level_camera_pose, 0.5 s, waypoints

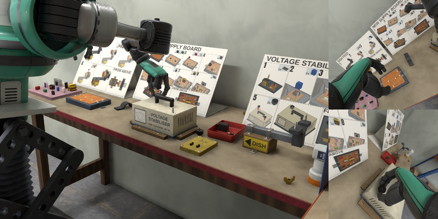R -20 362 1279, 1 100 1, 90 0 -43, 23, tips 14 26 124, 24 64 126, 6 65 125, -10 43 56, -22 42 51. L -343 239 1407, 0 100 0, -64 -1 -77, 43, tips 15 -18 124, 24 -76 126, 6 -76 125, -10 -40 66, -22 -39 60. Base. Camera 1192, 0 32 95, 100 -1 0
R495590570501600501590500457023t500500500i500500500m500500500r500500500l500500500 L414560602500600500436499423043t500500500i500500500m500500500r500500500l500500500 B500500500

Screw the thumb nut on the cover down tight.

R495590570500600501578500563031t501498500i500506500m500505500r500499506l501498507 Lt500499500l500500499
